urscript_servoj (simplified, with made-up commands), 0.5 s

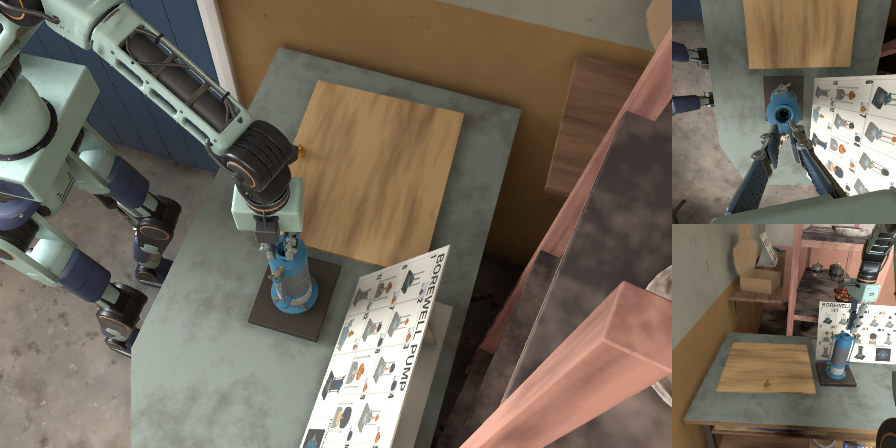R joints 2 36 -18 81 11 65 57, 579 -129 1069, 0 0 -100, 98 20 0, 17. Torso joints 415. Base. Camera 799 -537 2054, -13 43 -89, 97 25 -2
servoj([0.0273, 0.6216, -0.3118, 1.4071, 0.2007, 1.1418, 1.0000])
rq_move(224)
set_torso([0.415])
set_base([0.000, 0.000, 0.0000])

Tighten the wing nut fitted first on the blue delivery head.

servoj([0.1180, 0.5886, -0.0696, 1.4323, 0.0446, 1.1200, 0.0781])
set_base([0.000, 0.000, 0.0001])
